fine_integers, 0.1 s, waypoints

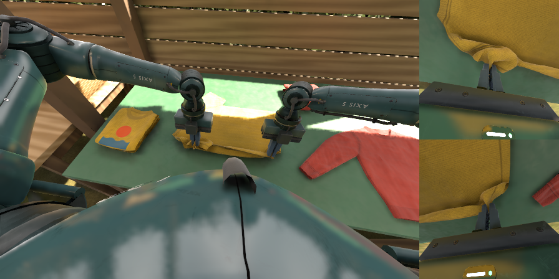R 384 -169 46, -25 0 -97, -1 -100 0, 4. L 376 103 63, -16 0 -99, -1 -100 0, 4. Base. Head 9 54. Camera 101 11 476, 58 9 -81, 15 -99 0
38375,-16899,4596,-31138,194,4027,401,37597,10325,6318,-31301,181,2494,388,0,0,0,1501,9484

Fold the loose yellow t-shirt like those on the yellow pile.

41048,-16949,4081,-30479,229,7558,285,42790,10256,5519,-31015,102,4867,191,-20,-75,-1,1492,9466
